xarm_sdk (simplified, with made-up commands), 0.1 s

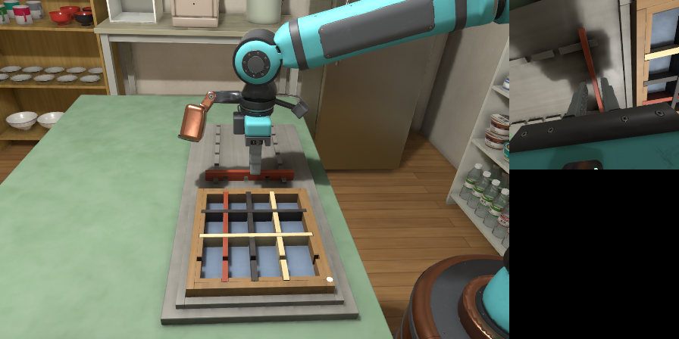R 724 119 853, 0 0 -100, -35 94 0, 24. Camera 544 765 1264, 23 -81 -53, -96 -29 4
arm.set_servo_cartesian([723.7, 119.2, 853.2, -179.9, -0.3, -159.6])
arm.set_gripper_position(185)

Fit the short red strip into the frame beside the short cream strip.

arm.set_servo_cartesian([724.4, 119.6, 839.9, -179.9, 0.2, -160.0])
